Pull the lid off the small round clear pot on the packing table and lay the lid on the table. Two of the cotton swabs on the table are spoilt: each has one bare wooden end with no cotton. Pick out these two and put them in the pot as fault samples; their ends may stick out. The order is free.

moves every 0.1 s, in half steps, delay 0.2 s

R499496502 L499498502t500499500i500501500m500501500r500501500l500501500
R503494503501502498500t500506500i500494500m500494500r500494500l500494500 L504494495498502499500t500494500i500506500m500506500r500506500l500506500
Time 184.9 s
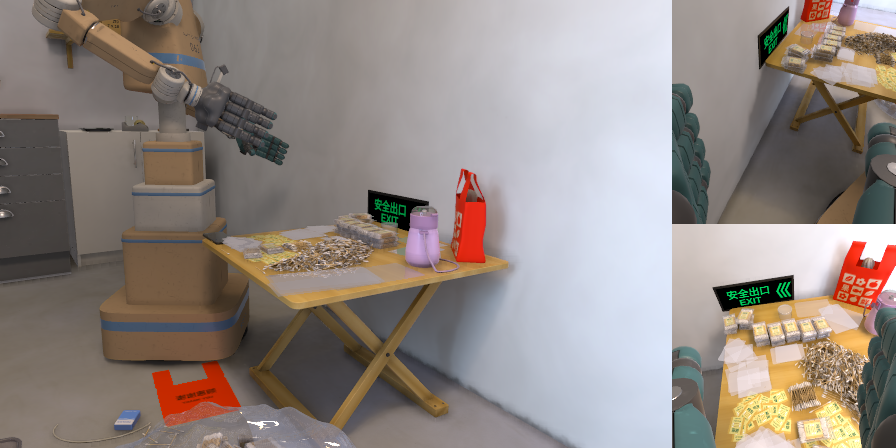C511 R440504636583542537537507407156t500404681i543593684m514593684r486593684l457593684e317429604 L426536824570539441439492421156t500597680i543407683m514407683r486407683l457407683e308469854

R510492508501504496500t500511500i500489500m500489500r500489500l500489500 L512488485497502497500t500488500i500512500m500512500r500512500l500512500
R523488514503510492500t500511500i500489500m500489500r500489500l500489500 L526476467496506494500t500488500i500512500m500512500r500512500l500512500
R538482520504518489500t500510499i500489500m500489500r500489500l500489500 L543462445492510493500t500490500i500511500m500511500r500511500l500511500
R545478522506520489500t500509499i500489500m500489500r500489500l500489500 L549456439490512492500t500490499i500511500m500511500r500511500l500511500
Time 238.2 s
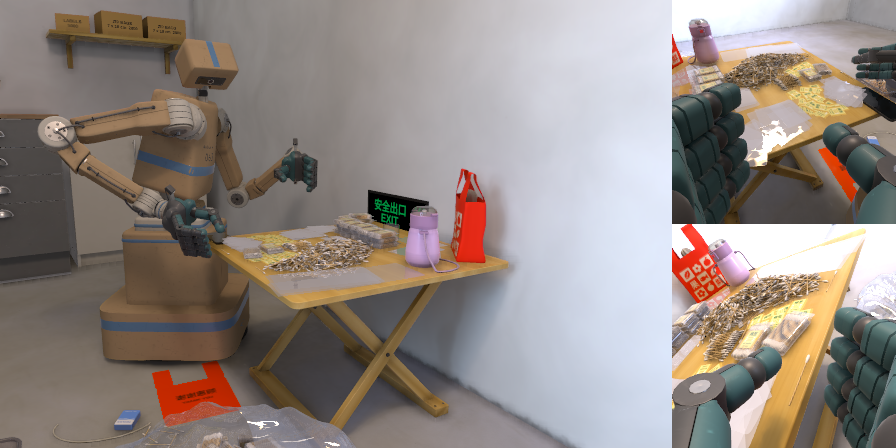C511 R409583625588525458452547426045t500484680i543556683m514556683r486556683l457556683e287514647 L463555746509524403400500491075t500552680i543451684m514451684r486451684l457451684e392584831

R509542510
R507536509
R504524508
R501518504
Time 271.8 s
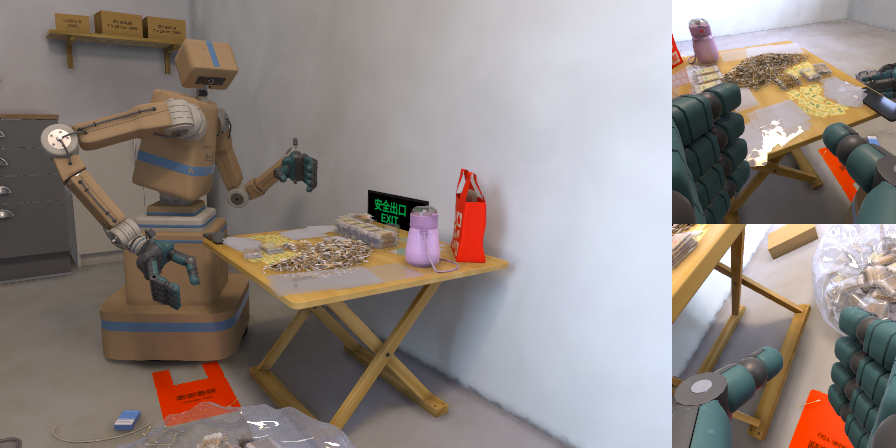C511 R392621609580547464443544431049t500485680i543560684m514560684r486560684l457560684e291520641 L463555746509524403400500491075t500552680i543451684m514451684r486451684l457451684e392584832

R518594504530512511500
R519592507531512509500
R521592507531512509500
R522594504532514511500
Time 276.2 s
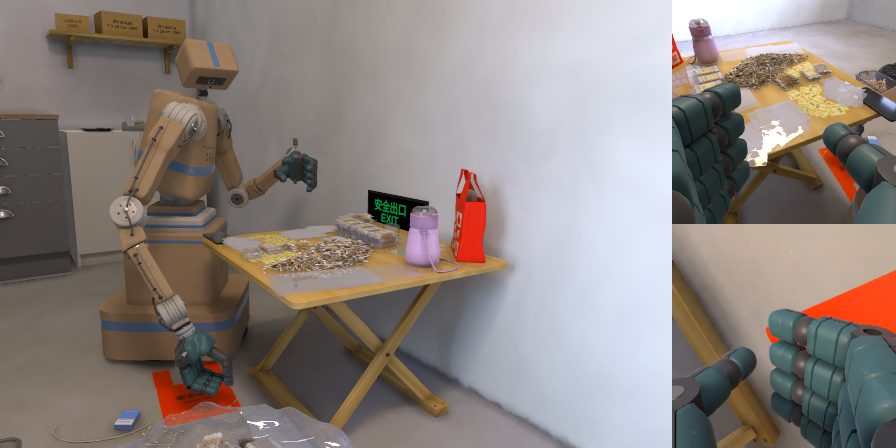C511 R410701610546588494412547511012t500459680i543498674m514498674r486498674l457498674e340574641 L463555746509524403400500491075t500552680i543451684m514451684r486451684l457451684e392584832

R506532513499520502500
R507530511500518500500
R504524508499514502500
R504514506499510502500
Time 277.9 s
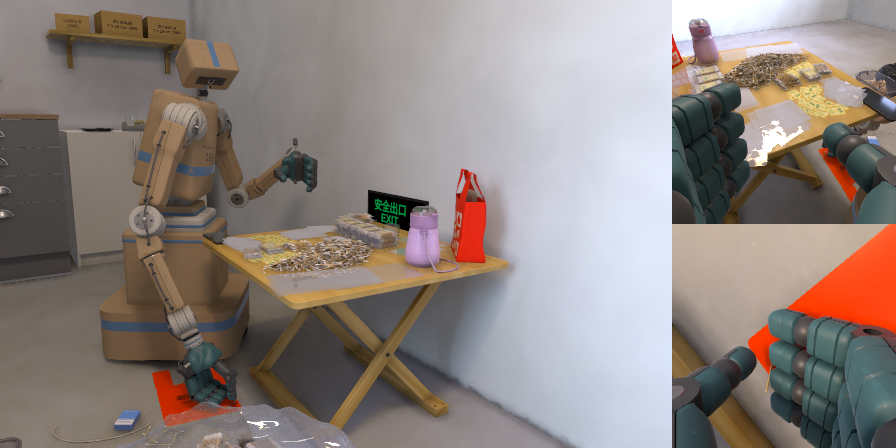C511 R412712614543589486415546527012t500459680i543498674m514498674r486498674l457498674e351581648 L463555746509524403400500491075t500552680i543451684m514451684r486451684l457451684e392584832

R500506500
R500504500
R498502499
R498502499
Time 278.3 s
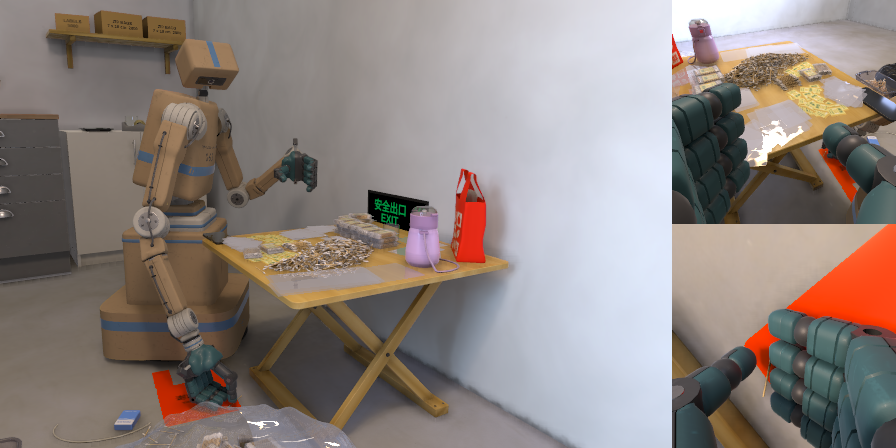C511 R412714614543589486415546527012t500459680i543498674m514498674r486498674l457498674e354582649 L463555746509524403400500491075t500552680i543451684m514451684r486451684l457451684e392584832

R500502500
R500502500
R500502500
R500500500
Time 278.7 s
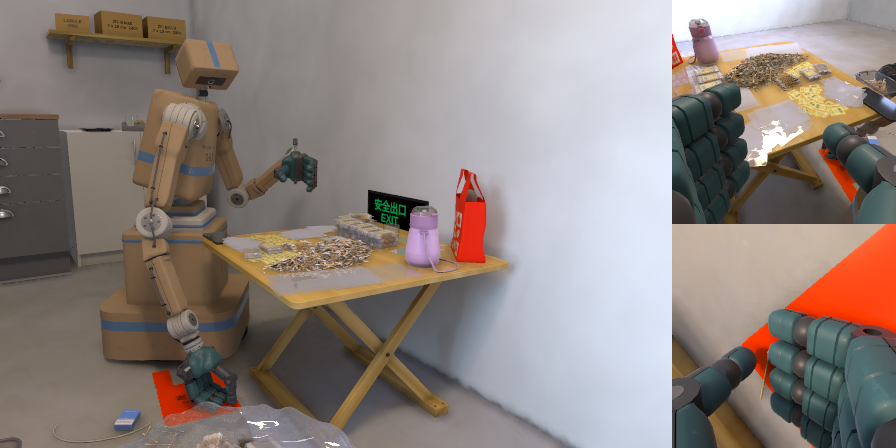C511 R412715614543589486415546527012t500459680i543498674m514498674r486498674l457498674e356582649 L463555746509524403400500491075t500552680i543451684m514451684r486451684l457451684e392584832

R500500500
R498502499
R500502500
R500500500
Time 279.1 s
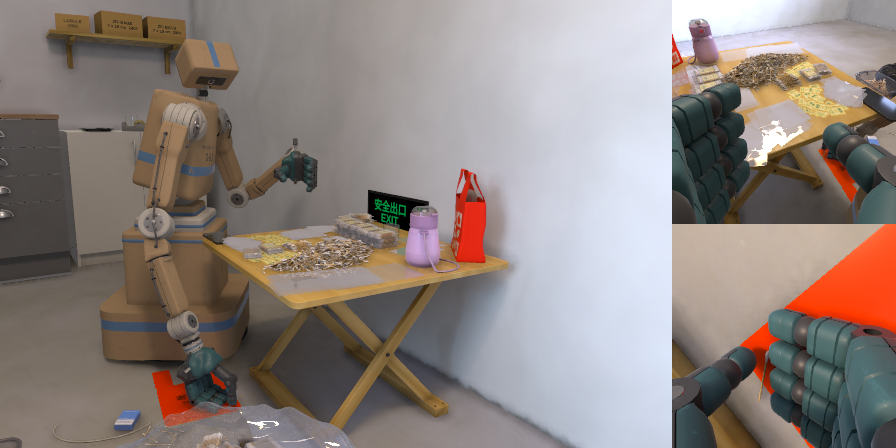C511 R412716614543589486415546527012t500459680i543498674m514498674r486498674l457498674e357583649 L463555746509524403400500491075t500552680i543451684m514451684r486451684l457451684e392584832

R500500500
R500502500
R500502500
R500496500
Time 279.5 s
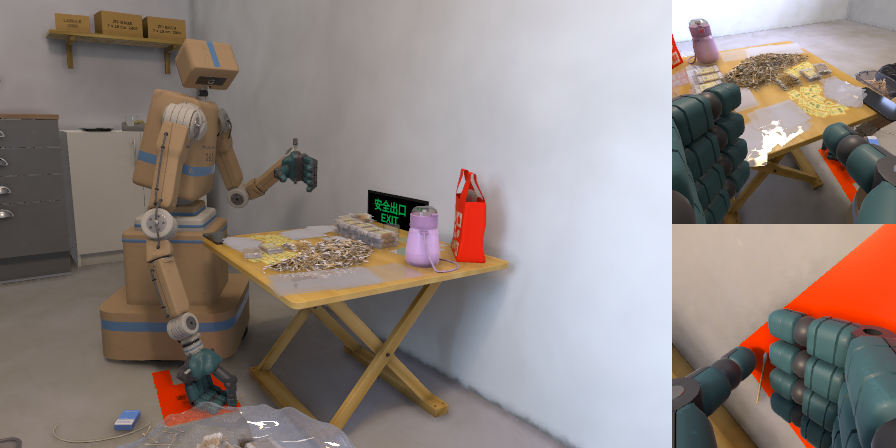C511 R412717614544589486415546527012t500459680i543497674m514497674r486497674l457497674e360584650 L463555746509524403400500491075t500552680i543451684m514451684r486451684l457451684e392584832

hold
hold
hold
hold
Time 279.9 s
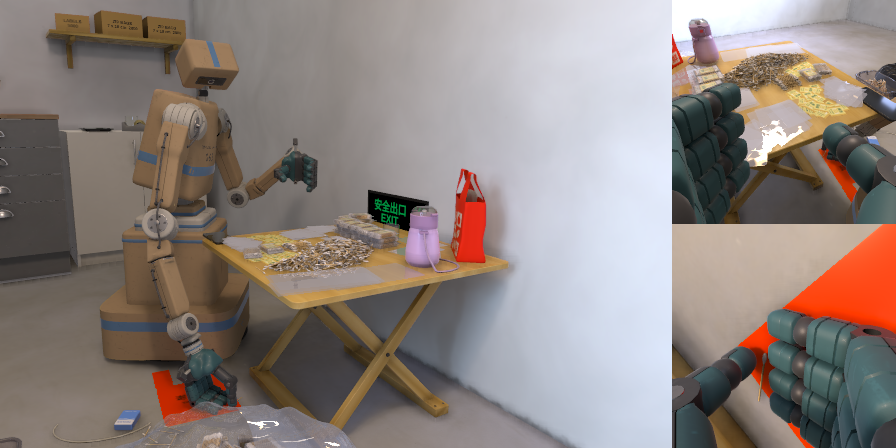C511 R412717614543589486415546527012t500459680i543497674m514497674r486497674l457497674e360584650 L463555746509524403400500491075t500552680i543451684m514451684r486451684l457451684e392584832

hold
R500496500500502500500
R502496501500504500500
R503496503500506500500
R505496504500508500500
R506496502501508503500
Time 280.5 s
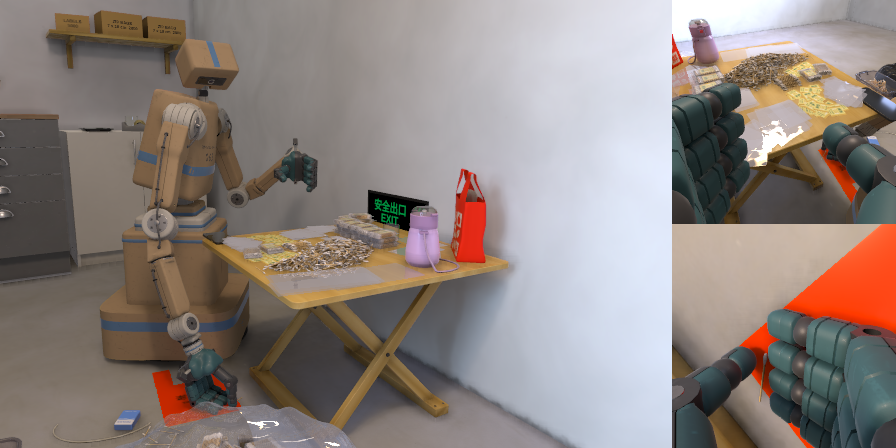C511 R412717614543589486415545528012t500459680i543497674m514497674r486497674l457497674e360584650 L463555746509524403400500491075t500552680i543451684m514451684r486451684l457451684e392584832

R508494503501508503500
R508496503500510500500
R506498502500510500500
R508496503500508500500
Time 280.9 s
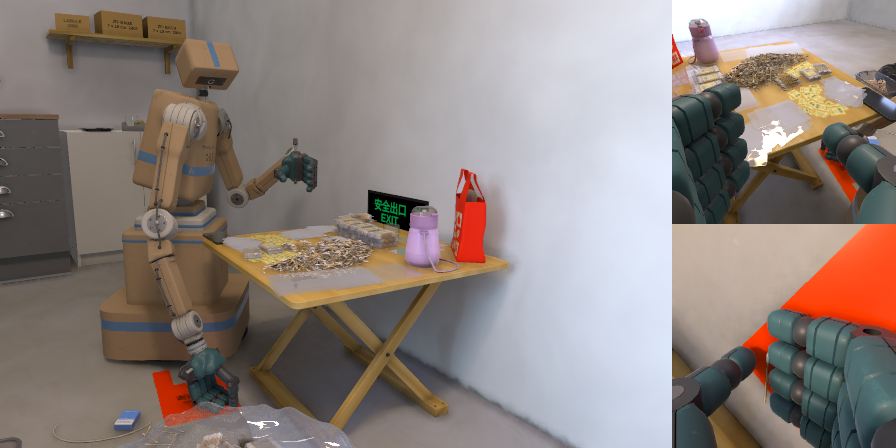C511 R413717614541590484417544533012t500459680i543497674m514497674r486497674l457497674e359584651 L463555746509524403400500491075t500552680i543451684m514451684r486451684l457451684e392584832

R508496503499508502500
R506496502499506502500e505502504 Le503500497
R506496502500504500500
R498498499
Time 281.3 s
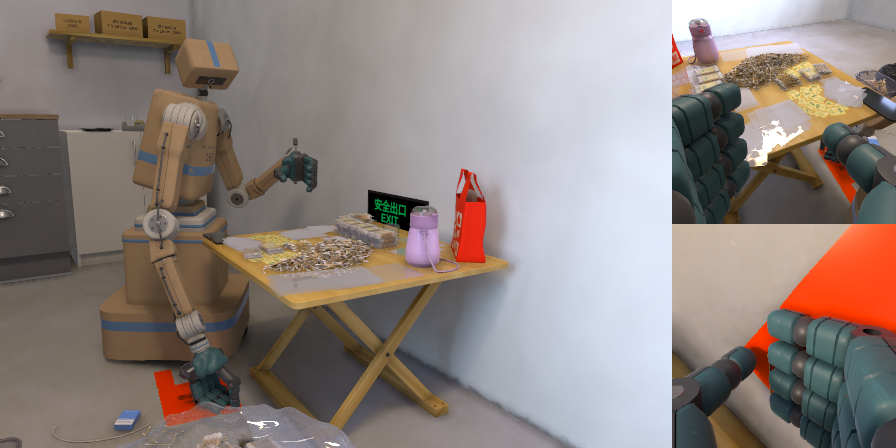C511 R415718614540590481419544539011t500459680i543497673m514497673r486497673l457497673e361584652 L463555746509524403400500491075t500552680i543451684m514451684r486451684l457451684e391584831

hold
hold
hold
R500498500
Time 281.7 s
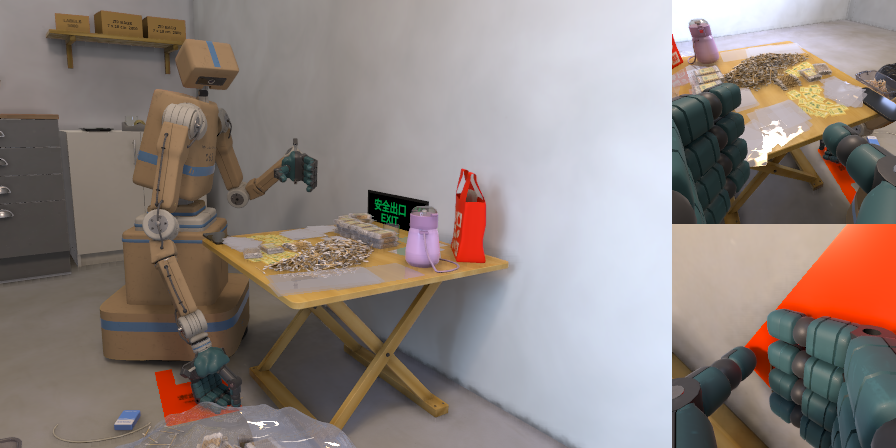C511 R415718615539590480420544541011t500459680i543497673m514497673r486497673l457497673e360584652 L463555746509524403400500491075t500552680i543451684m514451684r486451684l457451684e392584832

hold
hold
Rt500512500
hold
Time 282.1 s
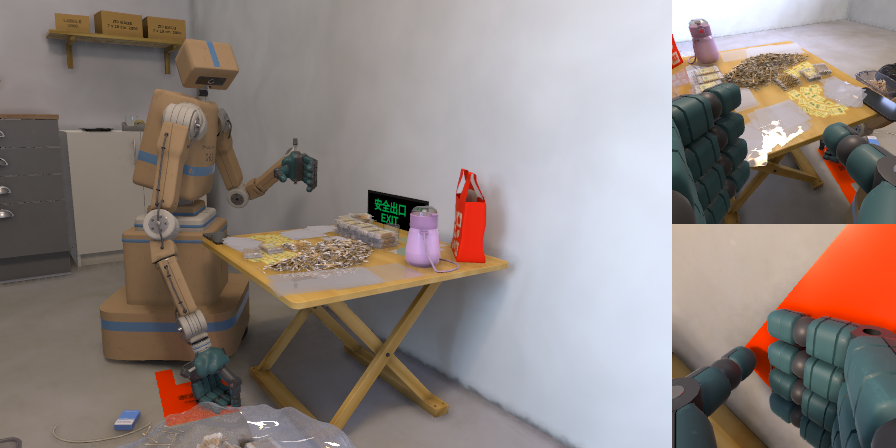C511 R415718615539590480420544541011t500459680i543497673m514497673r486497673l457497673e360584652 L463555746509524403400500491075t500552680i543451684m514451684r486451684l457451684e392584832

Rt500512500
Rt500512499
Rt500512499
Rt500512499
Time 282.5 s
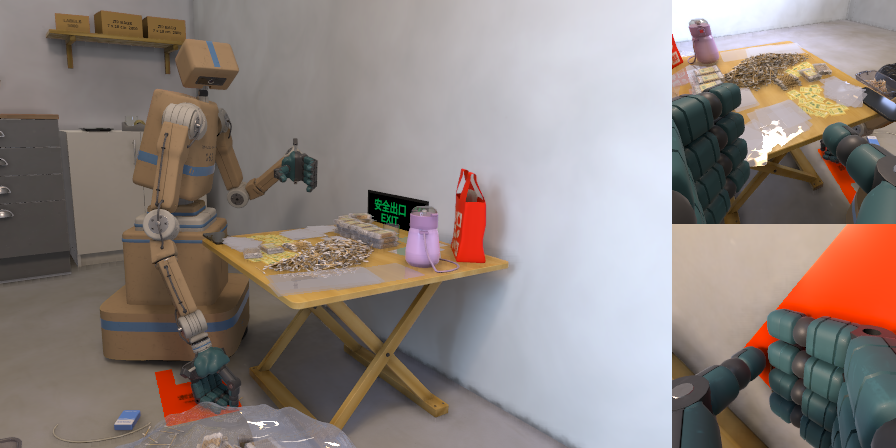C511 R415718615539590480420544541001t500470680i543497673m514497673r486497673l457497673e360584652 L463555746509524403400500491075t500552680i543451684m514451684r486451684l457451684e392584832

Rt500512498
R497500501t500513498
Rt500513497
Rt500513497
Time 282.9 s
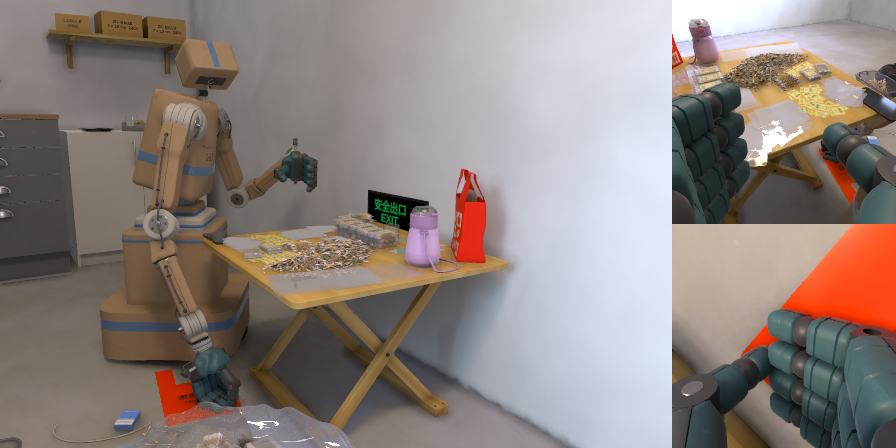C511 R416717614540590480420545540000t500479680i543497674m514497674r486497674l457497674e360584652 L463555746509524403400500491075t500552680i543451684m514451684r486451684l457451684e392584832

hold
Rt500512497
hold
hold
